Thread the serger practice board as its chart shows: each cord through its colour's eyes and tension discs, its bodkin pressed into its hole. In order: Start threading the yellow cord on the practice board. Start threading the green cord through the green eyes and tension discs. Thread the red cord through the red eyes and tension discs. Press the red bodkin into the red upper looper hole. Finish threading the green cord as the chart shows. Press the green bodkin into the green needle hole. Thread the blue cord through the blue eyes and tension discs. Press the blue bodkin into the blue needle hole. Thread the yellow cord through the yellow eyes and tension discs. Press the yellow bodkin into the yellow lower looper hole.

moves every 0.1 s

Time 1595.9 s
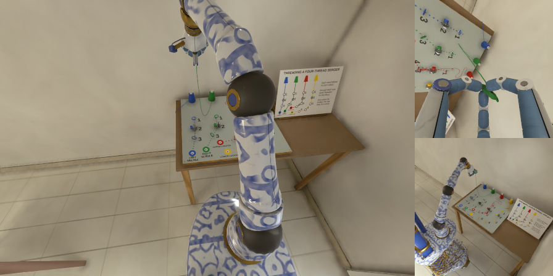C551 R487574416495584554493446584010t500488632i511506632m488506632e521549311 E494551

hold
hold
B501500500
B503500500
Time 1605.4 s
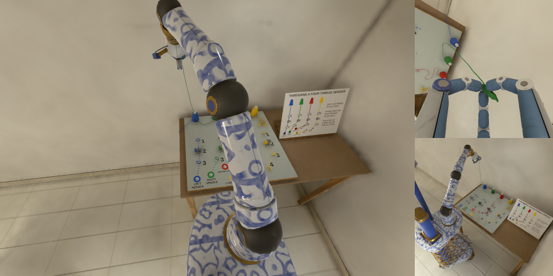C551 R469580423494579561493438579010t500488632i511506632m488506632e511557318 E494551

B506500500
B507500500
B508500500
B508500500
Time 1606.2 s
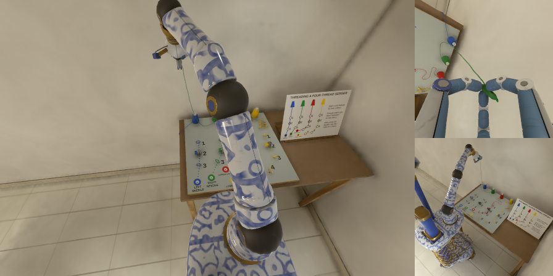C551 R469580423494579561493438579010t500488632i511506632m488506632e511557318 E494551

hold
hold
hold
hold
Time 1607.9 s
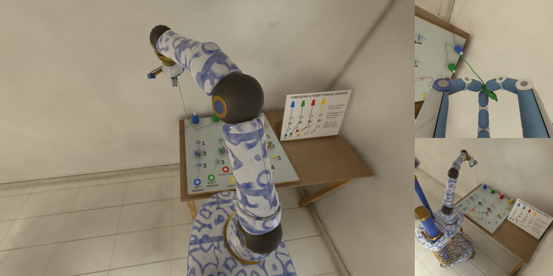C551 R464594410494578562493438578010t500488632i511506632m488506632e514546305 E494551

R511518482499498498500
R514519485498497496500
R517520488497496494500
R519520492497495493500
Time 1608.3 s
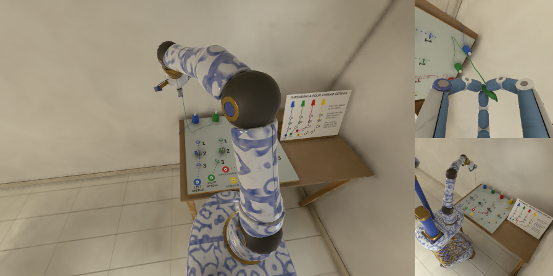C551 R470603403496580560486440579010t500488632i511506632m488506632e518542299 E494551

R520519495497495492500
R521519498497494492500
R521519499496493492500
R521519498496493491500
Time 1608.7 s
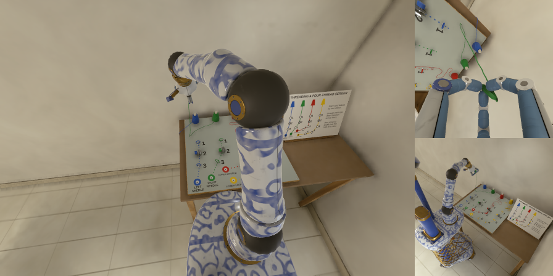C551 R479611402500583556472446579010t500488632i511506632m488506632e520541299 E494551

R520519496496493491500
R520519494496493491500
R520519492496492490500
R519519490495492490500
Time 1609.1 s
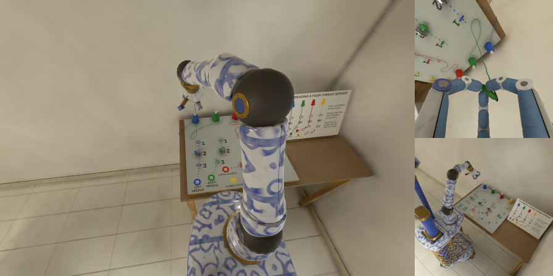C551 R488620399506586551455456578010t500488632i511506632m488506632e522541299 E494551

R516519487495491490500
R513519485494491490500
R511519483494490489500
R508520482494490489500
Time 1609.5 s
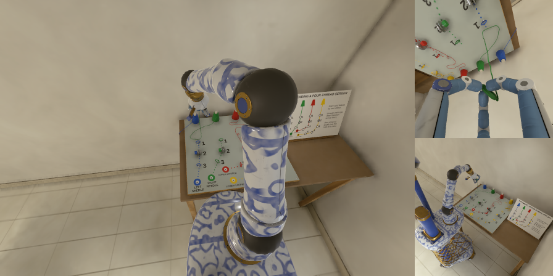C551 R495629392512588545439471573010t500488632i511506632m488506632e523541299 E494551

R505520480493490489500
R504520480493490490500
R505519480493490490500
R509518481493490490500
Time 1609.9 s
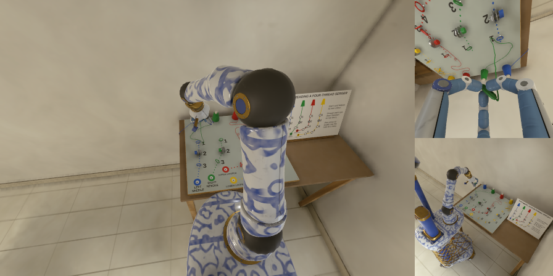C551 R497638384519590539425488565010t500488632i511506632m488506632e522541299 E494551

R512518483493490491500
R515519487492490491500
R517520491492490491500
R517520500492489491500
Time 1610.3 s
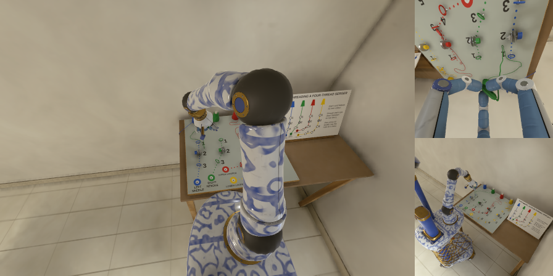C551 R504646377526591532415506552010t500488632i511506632m488506632e522542301 E494551

R516520509491489491500
R512520516491490492500
R508519520492490492500
R504519521493490493500
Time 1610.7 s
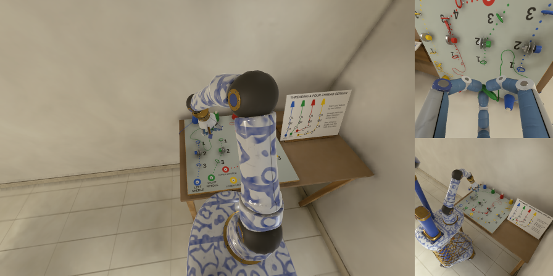C551 R509655383533591524410523536010t500488632i511506632m488506632e522549312 E494551

R500519522493491493500
R497519521492491493500
R493520520492490494500
R491520519493491494500
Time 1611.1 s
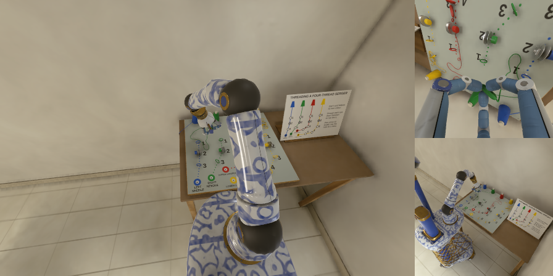C551 R508663392539590518409536519010t500488632i511506632m488506632e519560324 E494551

R490520519493492494500
R490519520494492495500
R491519520494492496500
R493519520494493496500
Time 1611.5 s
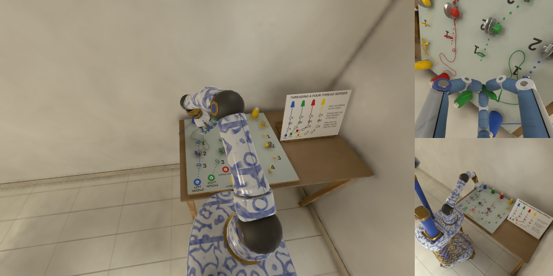C551 R504672401544589513410544503010t500488632i511506632m488506632e513575334 E494551

R495519521494493496500
R500520521495493496500
R504521519495494497500
R509522515496495498500
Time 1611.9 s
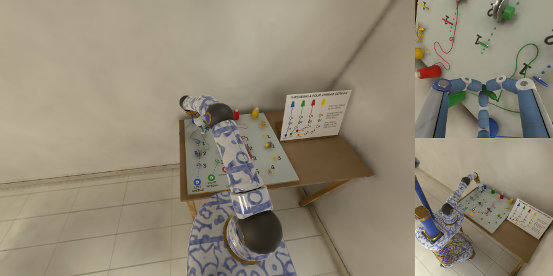C551 R504681410548587508413549490010t500488632i511506632m488506632e510592340 E494551

R515522511498496498500
R519520507
R521518504
R521516502
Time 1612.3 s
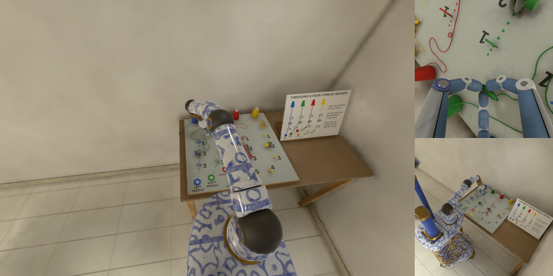C551 R512690413550586508415550486010t500488632i511506632m488506632e512599343 E494551

R519514501e513503504
R516512501
R513509500
R507505499
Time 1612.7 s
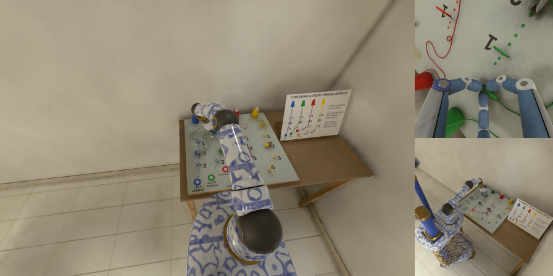C551 R519695413550586508415550486010t500488632i511506632m488506632e517600344 E494551

R502501500
hold
hold
R500501500
R500502500
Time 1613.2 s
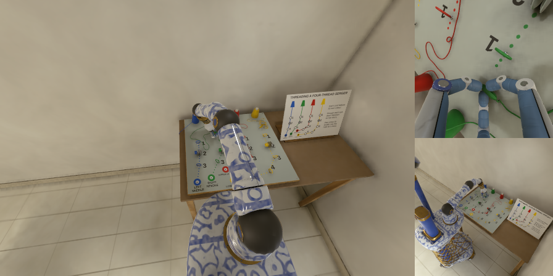C551 R519696413549587508415550486010t500488632i511506632m488506632e517600344 E494551

R500503500
R500503500
R500503500
R500503500
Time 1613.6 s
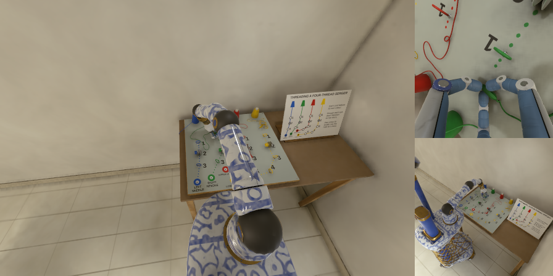C551 R519697413549587508415550486010t500488632i511506632m488506632e517601344 E494551

R500503500
R500503500
hold
hold
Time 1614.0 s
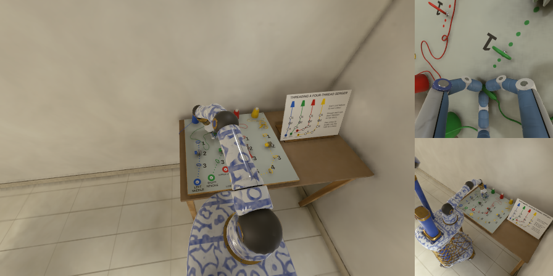C551 R519698413549587508415550486010t500488632i511506632m488506632e516602344 E494551

hold
hold
R500501500
hold
hold
hold
hold
R500500500
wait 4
R500499499
hold
hold
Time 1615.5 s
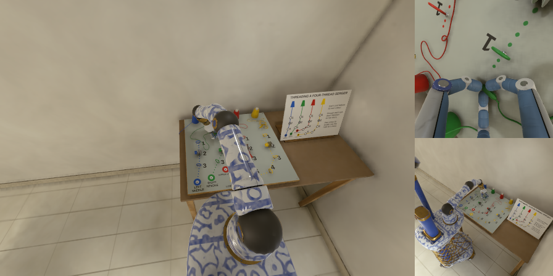C551 R519698413549587508415550486010t500488632i511506632m488506632e516602344 E494551

hold
Rm502500499
Rt500499501i499501500m501501500
Rt500498501i501502500m500501500
Rt500497501i502502500m499502500
hold
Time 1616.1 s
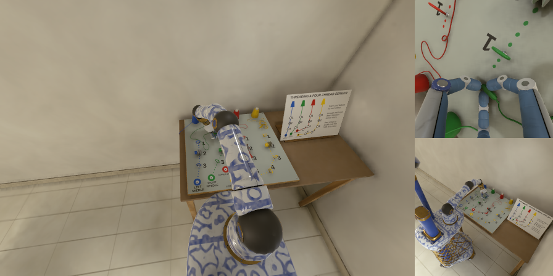C551 R519698413549587508415550486013t500485633i513507632m487507633e516602344 E494551

Ri501501500
hold
hold
hold
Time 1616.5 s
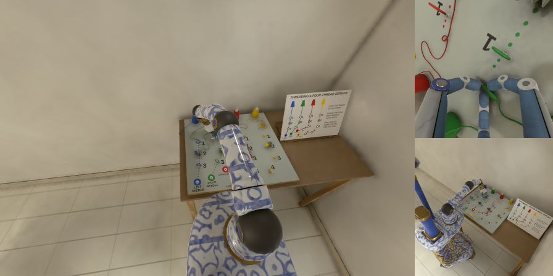C551 R519698413549587508415550486015t500485633i513507632m487508632e516602344 E494551

hold
hold
Ri501501501
hold
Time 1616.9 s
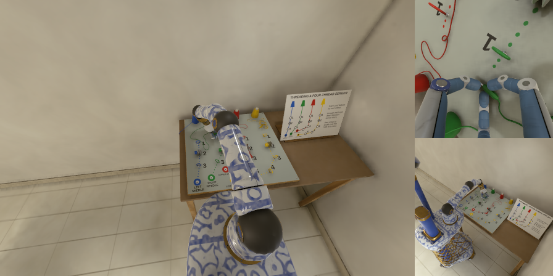C551 R519698413549587508415550486015t500485633i513507632m487508632e516602344 E494551

hold
hold
Ri500501501
Rt500503500i497499500m503498500
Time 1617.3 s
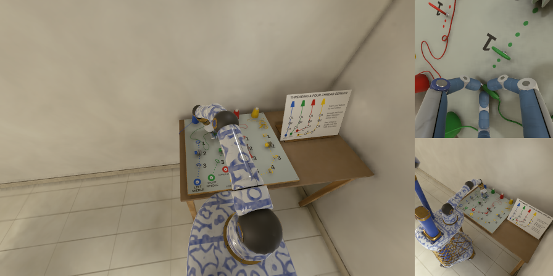C551 R519698413549587508415550486015t500485633i513507633m487508632e516602344 E494551

Rt500502499i498499499m502499499
Rt500502499i498499499m502499499
Rt500502499i497499499m502499499
Rm502499499
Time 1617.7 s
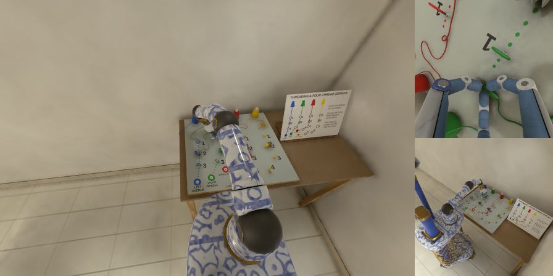C551 R519698413549587508415550486010t500488632i512506632m488507632e516602344 E494551

Rt500501500i498499499
hold
hold
hold
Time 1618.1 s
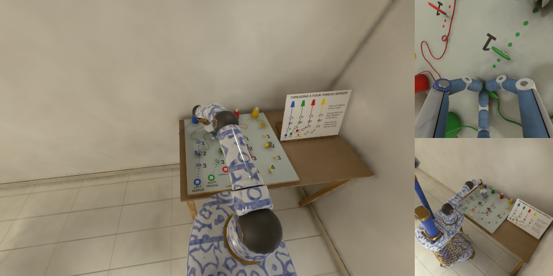C551 R519698413549587508415550486010t500488632i511506632m488506632e516602344 E494551

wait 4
Rt500499500i499500499m501500499
Rt500497501i501501500m499501500
Ri502502501
Rm499501501
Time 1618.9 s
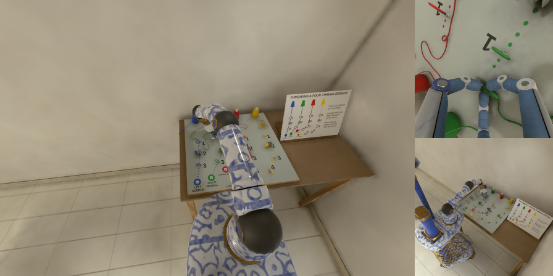C551 R519698413549587508415550486013t500486632i513507632m487507632e516602344 E494551

Rt500499500i501501500
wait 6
Rt500498500i502501500m498502500
Rm497502500
hold
Rm498502500
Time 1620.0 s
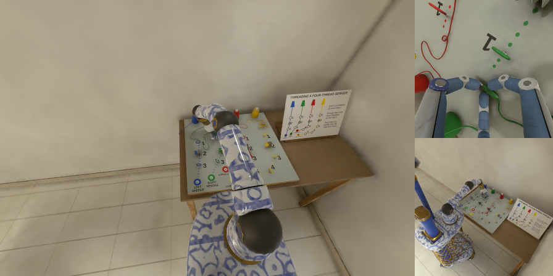C551 R519698413549587508415550486018t500483632i515508632m485509632e516602344 E494551

hold
Ri500501501
Rm499501501
hold
hold
Rt500498500i502502501m498501501
hold
Ri503503500
hold
Ri503503501
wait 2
R501499500m498501501
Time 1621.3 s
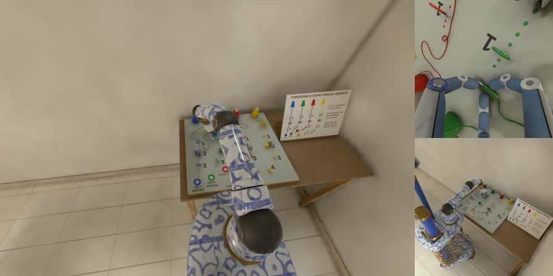C551 R519698413549587508415550486022t500481632i517510632m484509632e516602344 E494551

R501497500
R500493500m500500501
R500491500i499499500m501500500
R500494500
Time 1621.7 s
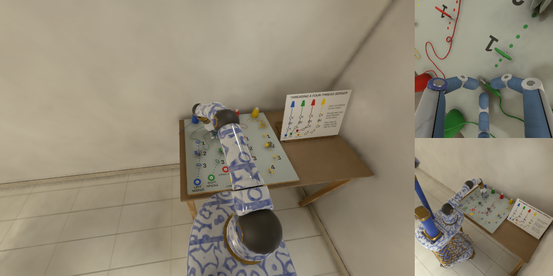C551 R519695413549587508415550486024t500481632i518511633m483510633e517600344 E494551

R500498500m501499499
hold
hold
R499496499501505505500
R497494499503509510500
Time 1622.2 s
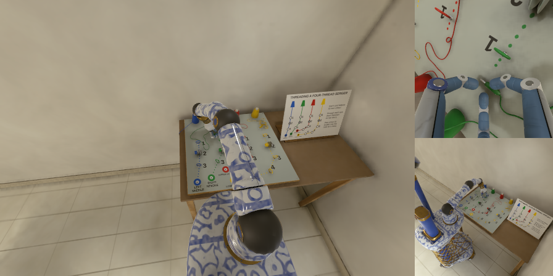C551 R519695413547588507413548489022t500481632i517510633m483509633e518599344 E494551

R497494499503511512500i500499500
R497496499503511513500t500497500i502501500m497502500
R497496499502511513500t500494500i505502500m495503500
R497497498501512513500t500495500
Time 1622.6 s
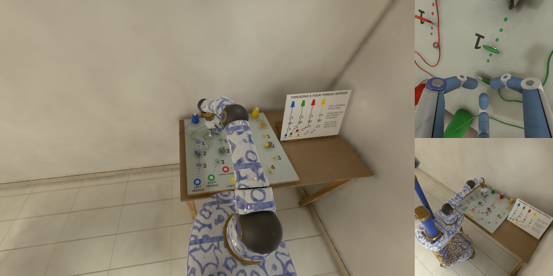C551 R517693412532595505405531506027t500478632i518511633m481510633e524594344 E494551

R496498498501512513500i503502500
R497497499501512513500m499501500
R497497499500513513500
R497498498499513513500
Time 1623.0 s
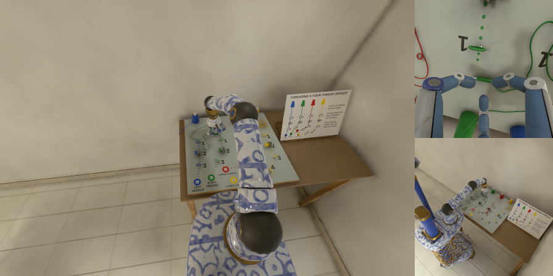C551 R515692412514599502404513525033t500475632i521512633m479512633e532591343 E494551

R497499498499512513500
R497499499498512513500
R497499499497512513500
R497499498497512512500
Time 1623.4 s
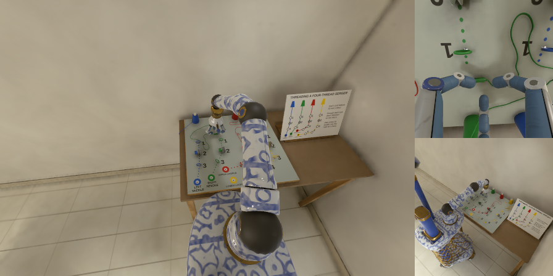C551 R513692411495600499410496542033t500475632i521512633m479512633e539592343 E494551

R497499498497513512500
R497499499496512512500
R497499499495512512500
R497499498495512512500
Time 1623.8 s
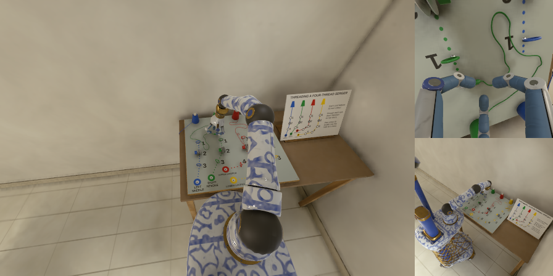C551 R510691410477597496421484559033t500475632i521512633m479512633e546594343 E494551

R497500498495512512500
R497500498494512512500
R497500499493511512500
R497500498493510511500
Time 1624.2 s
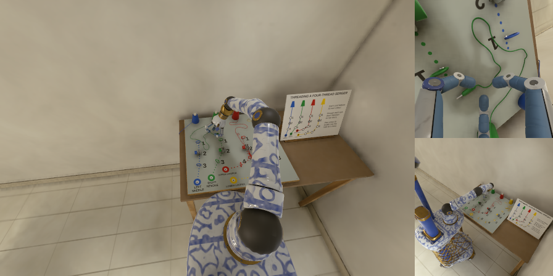C551 R508691409460591493437478574033t500475632i521512633m479512633e553598343 E494551

R498500499496506507500
hold
hold
R501499500500500500500
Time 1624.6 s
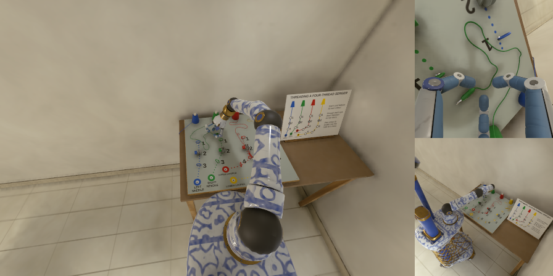C551 R508691409454588492442477578033t500475632i521512633m479512633e555600343 E494551

hold
R500500500
hold
hold
R504502502500498500500t500505500i495497500m504497500
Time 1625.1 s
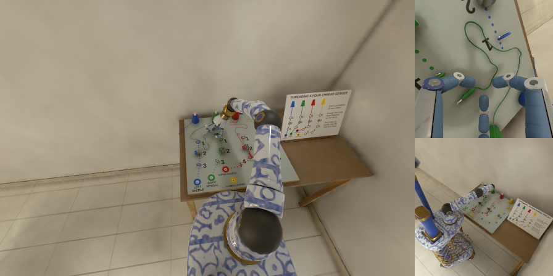C551 R508691409454588492442477578033t500476632i521512633m479512633e555600343 E494551

R508506504500497500500
R509510505500497500500t500502500i498499500m502499500
R508511504t500501499i498499498m502499498
R506511503t500501500i499499500m502499500
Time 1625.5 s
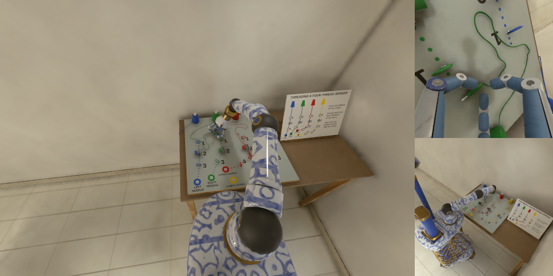C551 R512695411454588490439477576025t500480632i517510632m482510632e554606344 E494551

R504510502t500500499i498498499m502499499
R501509501i498498500m502499500
R500506500t500501500i500500501m500500501
Ri498499499m502499499
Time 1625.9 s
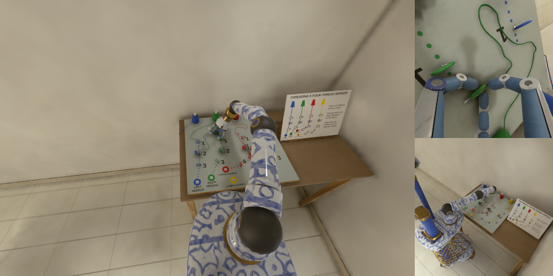C551 R512699411454588490439477576022t500480632i516509633m484509632e553609345 E494551

hold
R500501500t500501501i501501500m499500500
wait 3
Rt500502501i498499500m502499501
Rt500504501i496498500m504498501
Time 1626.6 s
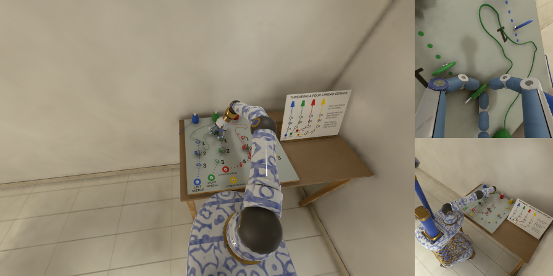C551 R512699411454588490439477576020t500483632i516509632m485509632e553609345 E494551

hold
Rt500504500i496498500m504498500
Rt500500499i498499499m502499499
Rt500501499i498499499m502499499
